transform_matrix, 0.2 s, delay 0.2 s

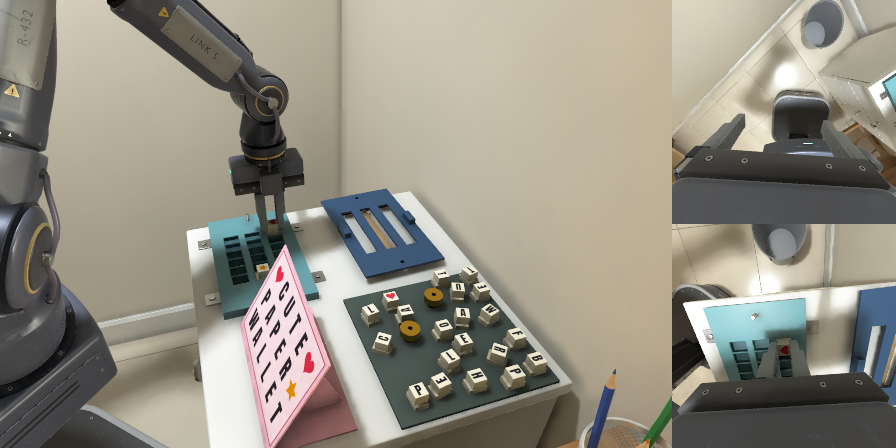R 451 -262 758, 0 0 -100, 70 -71 0, 17. L 368 168 958, 0 0 -100, 0 -100 0, 110. Base. Camera -94 -667 1226, 72 37 -58, 46 -89 -1
right matrix: 0.711 0.703 -0.005 0.451 0.703 -0.711 -0.003 -0.262 -0.006 -0.001 -1.000 0.758; gripper: 0.017
left matrix: 1.000 0.000 -0.002 0.368 0.000 -1.000 0.001 0.168 -0.002 -0.001 -1.000 0.958; gripper: 0.110
base: 0.000 0.000 0.000

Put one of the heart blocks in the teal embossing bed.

right matrix: 0.711 0.703 -0.004 0.451 0.703 -0.711 -0.003 -0.261 -0.005 -0.001 -1.000 0.750; gripper: 0.013
left matrix: 1.000 0.000 -0.001 0.368 0.000 -1.000 0.001 0.168 -0.001 -0.001 -1.000 0.958
